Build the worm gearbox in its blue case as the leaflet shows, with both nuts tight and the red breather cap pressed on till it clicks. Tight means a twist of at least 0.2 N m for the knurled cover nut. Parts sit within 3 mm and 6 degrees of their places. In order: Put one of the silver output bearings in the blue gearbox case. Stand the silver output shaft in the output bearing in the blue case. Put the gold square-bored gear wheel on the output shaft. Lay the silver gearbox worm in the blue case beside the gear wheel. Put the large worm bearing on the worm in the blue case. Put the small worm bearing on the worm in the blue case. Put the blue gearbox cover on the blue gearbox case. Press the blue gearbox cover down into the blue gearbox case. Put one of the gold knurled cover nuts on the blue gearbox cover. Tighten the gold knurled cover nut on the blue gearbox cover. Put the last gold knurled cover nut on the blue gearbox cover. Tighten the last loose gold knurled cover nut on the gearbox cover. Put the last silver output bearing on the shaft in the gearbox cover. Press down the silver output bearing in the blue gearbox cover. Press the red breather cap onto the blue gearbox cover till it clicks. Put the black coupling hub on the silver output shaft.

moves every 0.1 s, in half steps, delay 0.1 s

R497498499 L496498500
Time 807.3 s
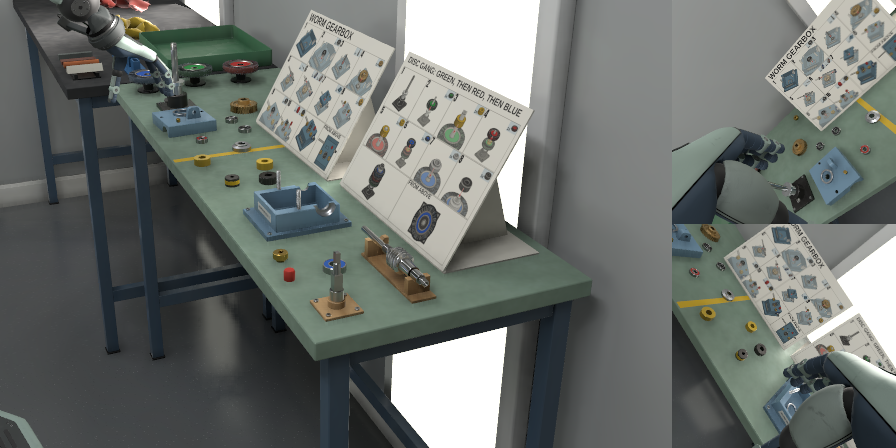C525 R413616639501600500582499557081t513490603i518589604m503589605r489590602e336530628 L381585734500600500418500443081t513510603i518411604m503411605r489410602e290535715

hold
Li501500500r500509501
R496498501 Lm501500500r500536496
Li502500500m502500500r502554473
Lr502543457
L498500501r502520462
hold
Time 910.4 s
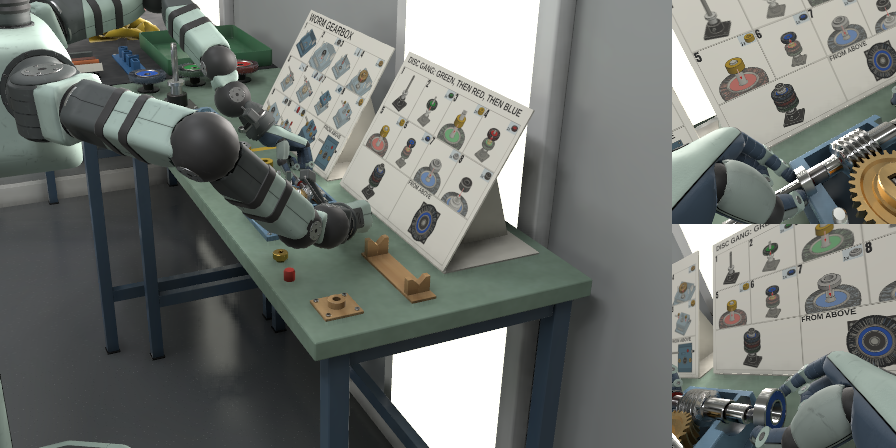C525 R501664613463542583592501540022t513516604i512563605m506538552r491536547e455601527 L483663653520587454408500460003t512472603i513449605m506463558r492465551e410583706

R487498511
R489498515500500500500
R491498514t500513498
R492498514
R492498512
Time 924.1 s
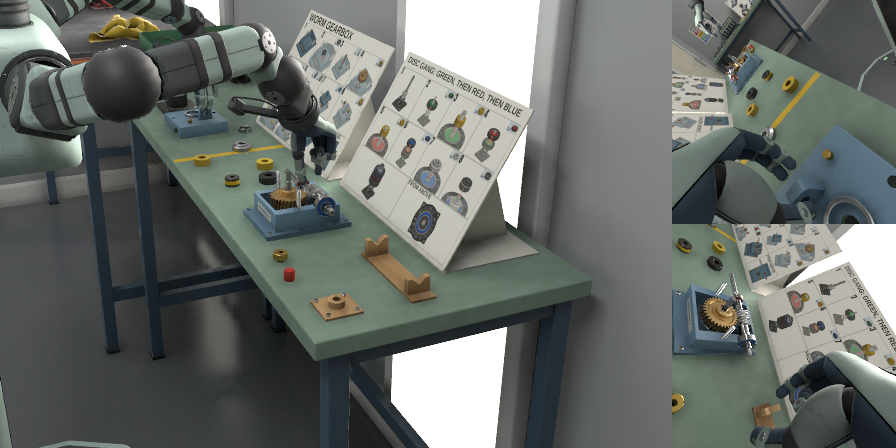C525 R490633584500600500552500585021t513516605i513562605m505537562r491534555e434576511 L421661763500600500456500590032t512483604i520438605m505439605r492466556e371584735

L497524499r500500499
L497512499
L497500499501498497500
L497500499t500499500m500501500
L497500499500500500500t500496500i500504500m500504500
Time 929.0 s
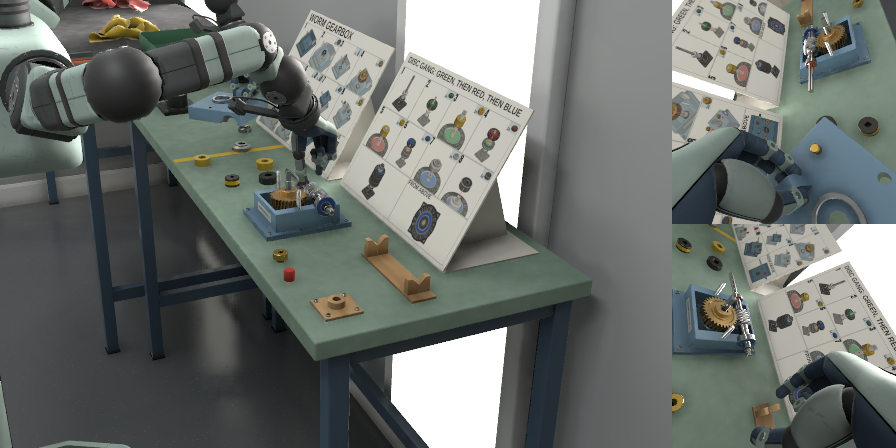C525 R491633584500600500552500585021t513516605i513562605m505537562r491534555e434576511 L452636704476597498410478537008t513470605i520450605m505450604r492464547e378558721

L535480424500474500500
L535480426500474500500
L535480426500474500500
L535482426500474500500
L535482426498474501500
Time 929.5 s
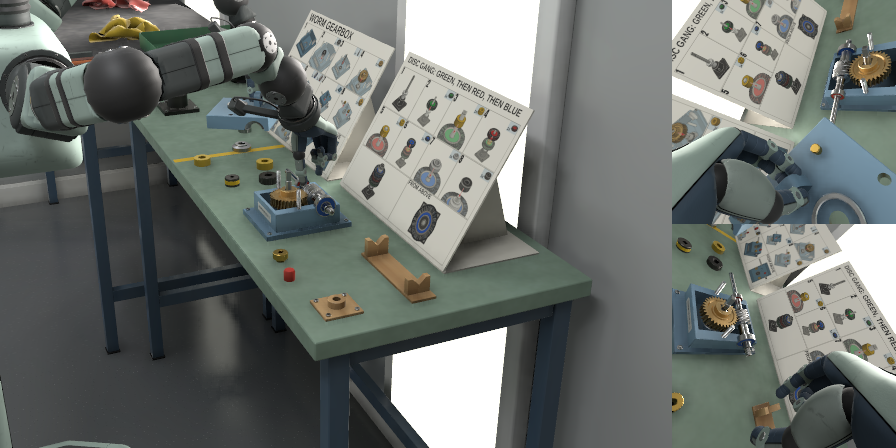C525 R491633584500600500552500585021t513516605i513562605m505537562r491534555e434576511 L463632683477597492403478513008t513470605i520450605m505450604r492464547e389553709

L535484426498472501500
L535488426500474500500
L535492426500474500500
L535494424500472500500
L533496425500472500500e548514430
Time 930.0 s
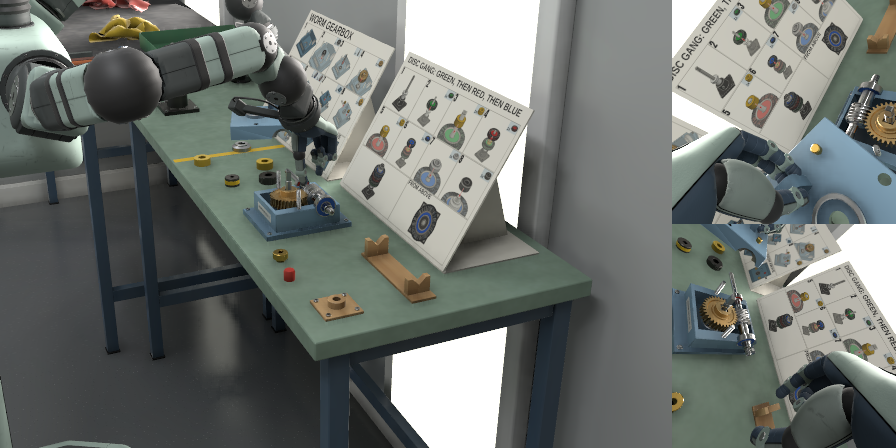C525 R491633584500600500553500585021t513516605i513562605m505537562r491534555e434576511 L474630662480597487403478489008t513470605i520450605m505450604r492464547e401552692

L534496427500474500500
L536496428498474501500
L536496428500474500500
L527510438500478500500
L514532460500486500500t502476490m500507498
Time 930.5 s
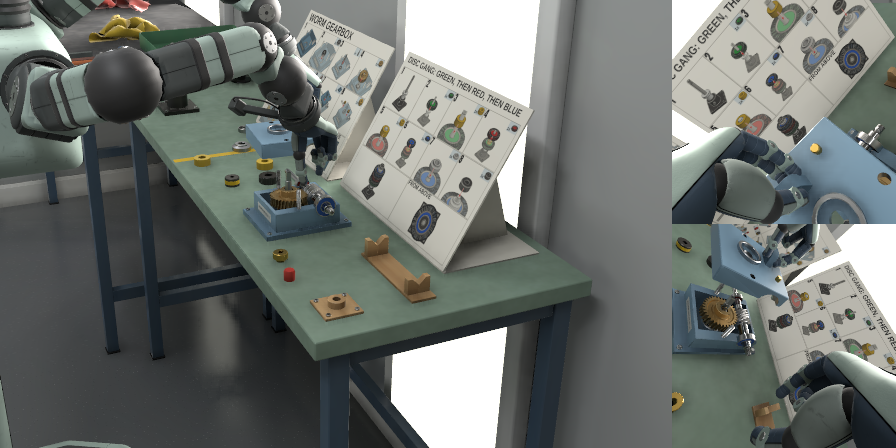C525 R491633584500600500552500585021t513516605i513562605m505537562r491534555e434576511 L485630642484597482409478465008t513470605i520450605m505450604r492464547e411558671

L505534485
L499516498497498499500
L497500503
hold
hold
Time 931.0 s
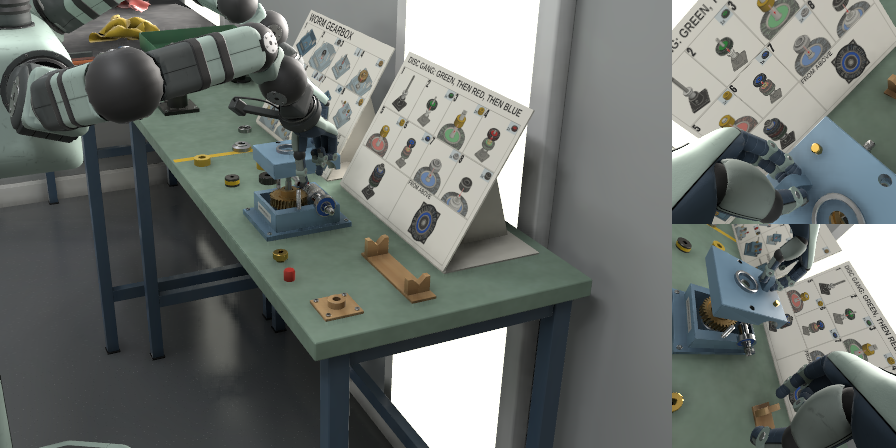C525 R491633584500600500552500585021t513516605i513562605m505537562r491534555e434576511 L486636638485597481410478461008t512470605i520450605m506449605r492464547e413561669

hold
hold
L496496506
hold
hold
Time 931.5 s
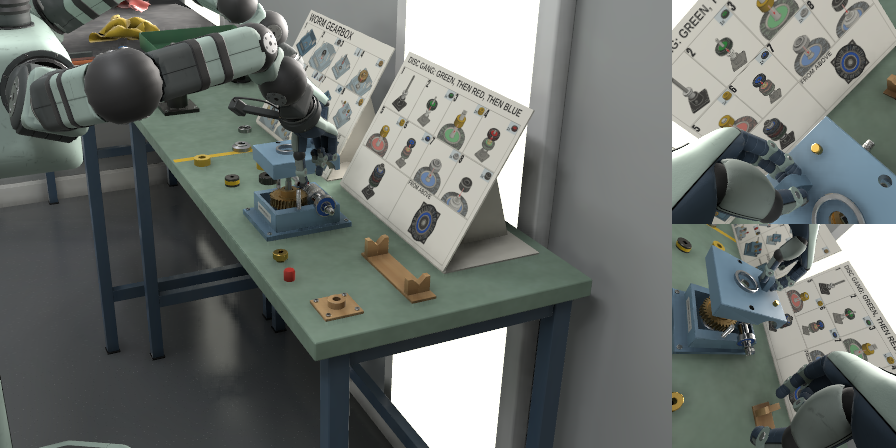C525 R491633584500600500553500585021t513516605i513562605m505537562r491534555e434576511 L486636638485597481410478461008t512470605i520450605m506449605r492464547e413561669

hold
hold
L496506501501496502500
L496518501501494504500
L496522501
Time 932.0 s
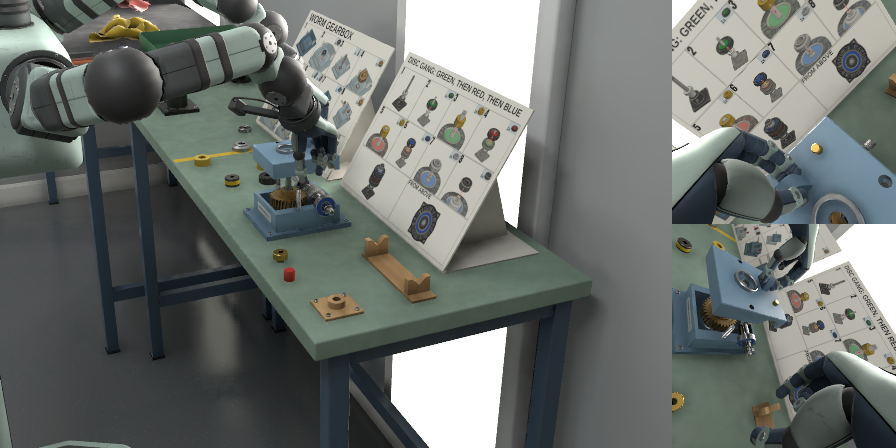C525 R491633584500600500552500585021t513516605i513562605m505537562r491534555e434576511 L486638638484597481411478460008t512470605i520449605m506449605r492464547e414562668

L496520501t504477490m499509497
L496516501
L496510501
L496506501
L496506501
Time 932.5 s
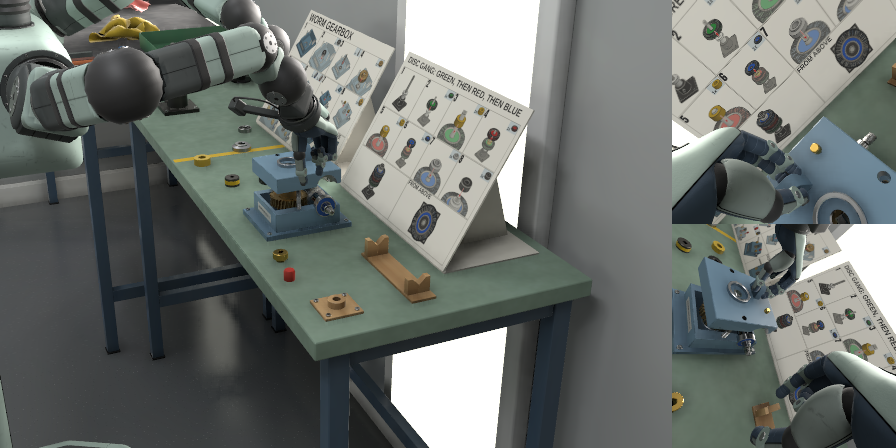C525 R491633584500600500552500585021t513516605i513562605m505537562r491534555e434576511 L486643638484597482412477459008t513470605i520449605m505449605r492464547e416564668

L496506501
L496506501
hold
hold
Lt502478490i498511496
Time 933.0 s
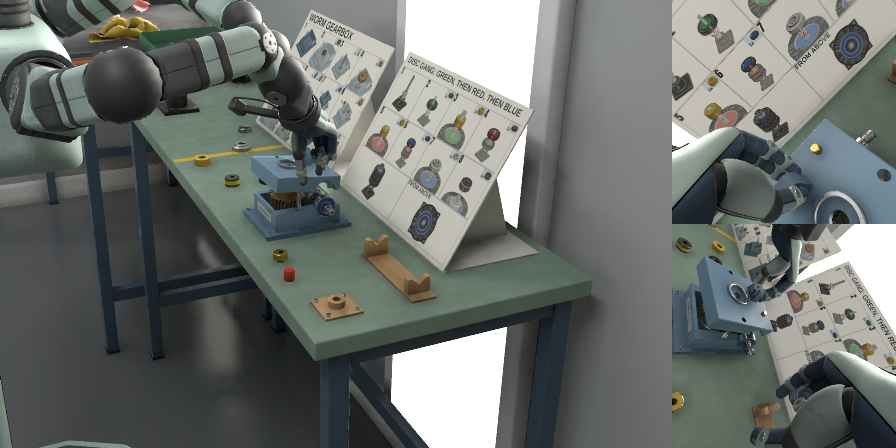C525 R491633584500600500552500585021t513516605i513562605m505537562r491534555e434576511 L486645638484597482412477459008t513469605i520449605m505449605r492464547e416565668

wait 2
L494498502
L495498504
L495498504
L494498502
L494498500
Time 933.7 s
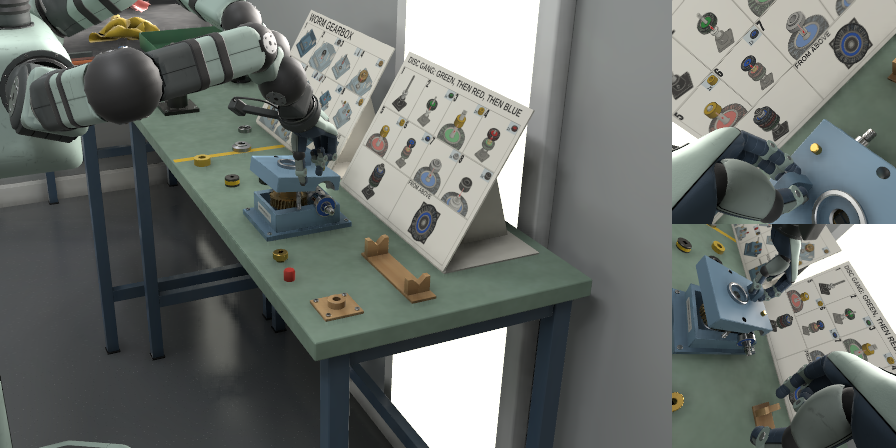C525 R491633584500600500552500585021t513516605i513562605m505537562r491534555e434576511 L486645639484597482412477459008t513469604i520448605m505449605r492464547e416565668

L493498498
L495498498
Lt501479491m500509496
L496498495500500500500
L498498494
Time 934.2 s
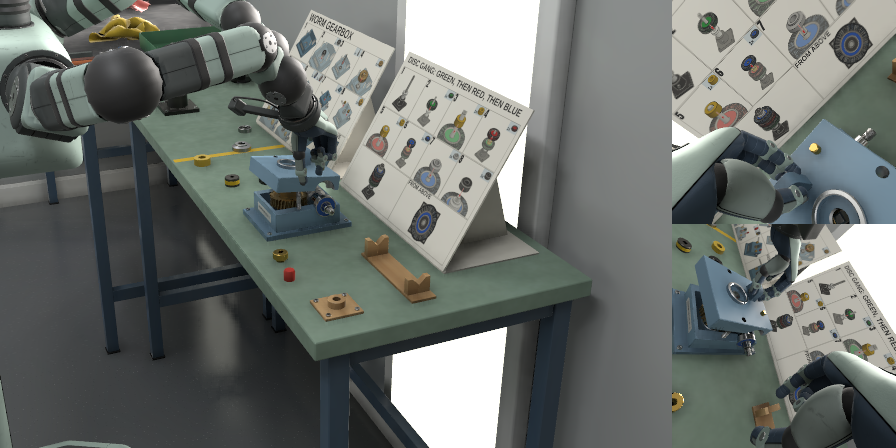C525 R491633584500600500552500585021t513516605i513562605m505537562r491534555e434576511 L486645639484597482412477458008t513469604i520448605m505449605r492464547e416565668

L500498496
L500500500
L499498503
L498498505
L498496507
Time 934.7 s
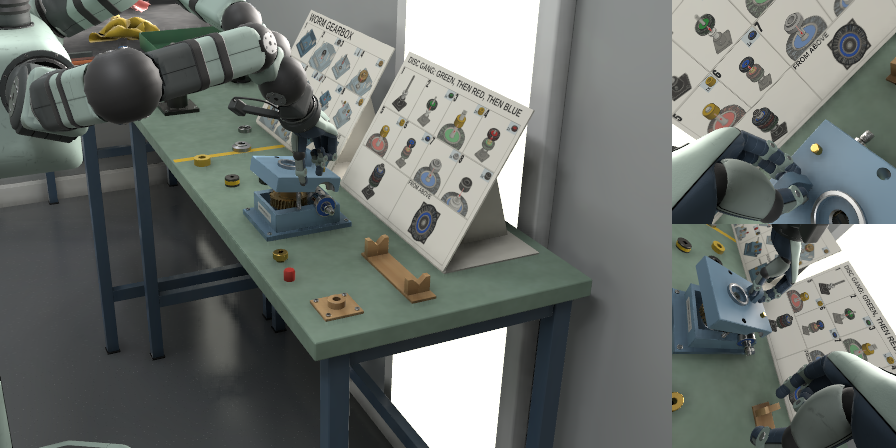C525 R491633584500600500553500585021t513516605i513562605m505537562r491534555e434576511 L487645638483597482412477459008t513469604i520448605m506449605r492464547e416566667

hold
L496496506
L495498504
L494500500
L495500498
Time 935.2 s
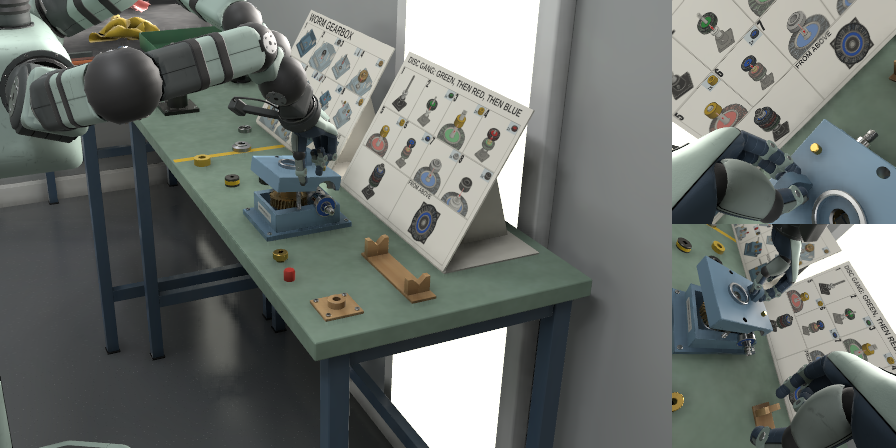C525 R491633584500600500552500585021t513516605i513562605m505537562r491534555e434576511 L487645639484597482412477458008t513469604i520448605m506449605r492464547e416565668

L495500498
hold
hold
L495508498
L495516498
L493520498t500480492
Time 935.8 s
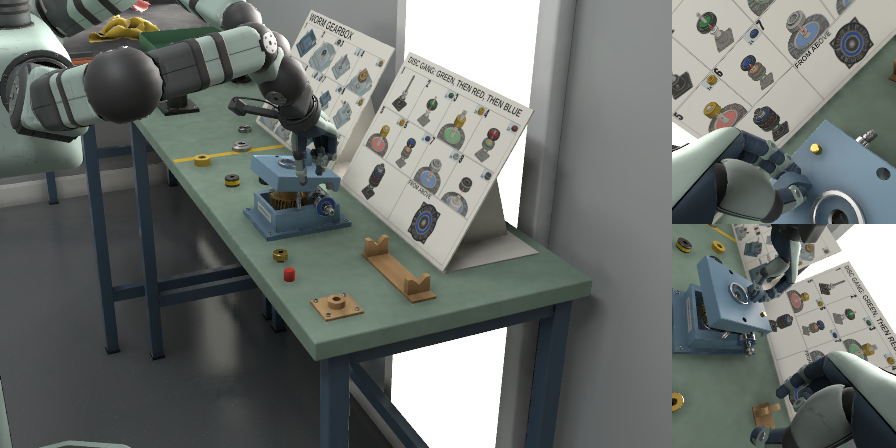C525 R491633584500600500552500585021t513516605i513562605m505537562r491534555e434576511 L487646639484597482412478458007t513468604i520448606m506448605r492464547e416566668

L490522495
L489524494t499484493i498516494m499513494
L487528494
L490530495
L487536494t502486494i498510497m499509496
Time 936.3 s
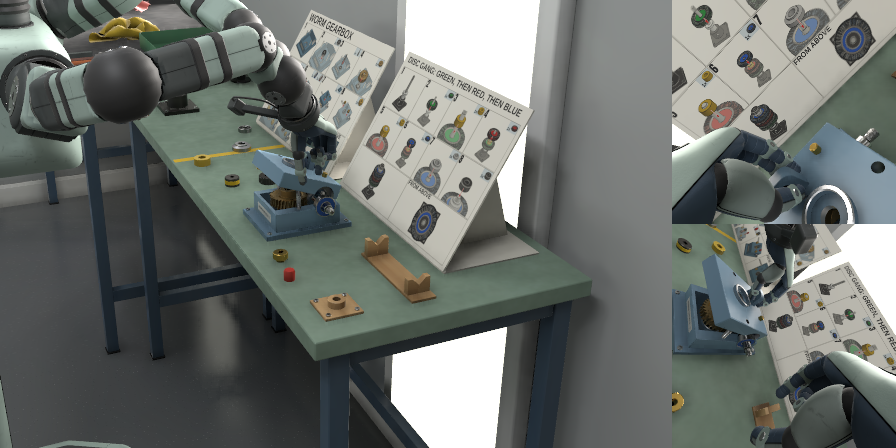C525 R490633584500600500552500585021t513516605i513562605m505537562r491534555e434576511 L487649639485597482412479458007t513466604i520446606m506447606r492464547e417568668

L486536492t500495499i499504499m500503499
Lt499502501i500501500m500501500
Lm500501500
Lt499505501i500502499
Lt499506502i500502499m500501499
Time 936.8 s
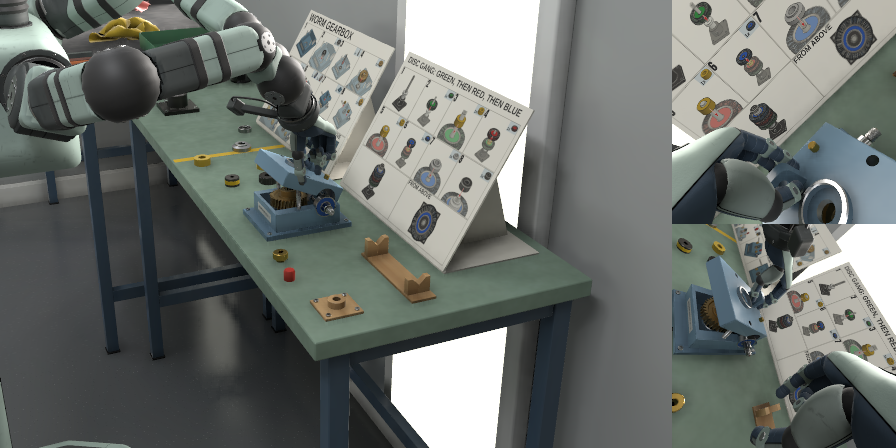C525 R490633584500600500552500585021t513516605i513562605m505537562r491534555e434576511 L487650639486597481412479458008t514463602i521442607m506443606r492464547e417568668

Lt499509502i499500499m500499499
Lt499517503i499497499m500495499r500501502
L486526492t499522504i499497499r500501504
Lt499526505m499496500r500502505
Lt499529505i500501500r500501505
